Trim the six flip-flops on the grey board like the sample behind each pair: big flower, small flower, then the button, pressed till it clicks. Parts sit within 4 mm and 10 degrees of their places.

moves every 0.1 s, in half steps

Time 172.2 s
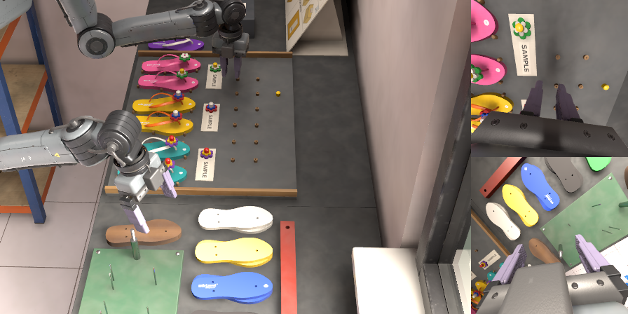C544 R449772498524597494449508415094e354750522 L493804658499600500597501476027e405755641

L589522481
L588520479
L588518479
L586514480
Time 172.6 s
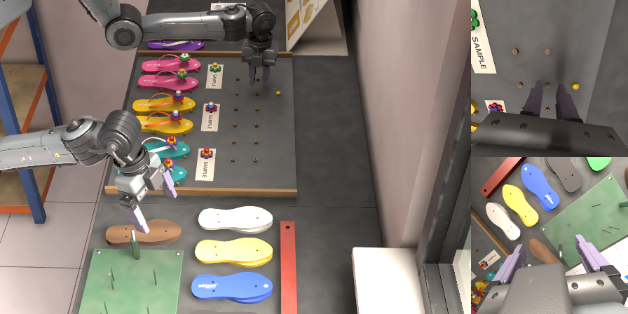C544 R449772498524597494449508415094e354750522 L513809654499600500597501476027e424748640

L568506484
L545502489
L522502494
L508502498
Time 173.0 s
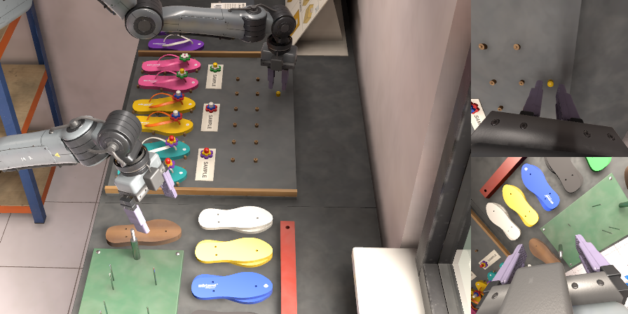C544 R449772498524597494449508415094e354750522 L524810651499600500597500476027e436741640

hold
L500500500
hold
hold
L500520500
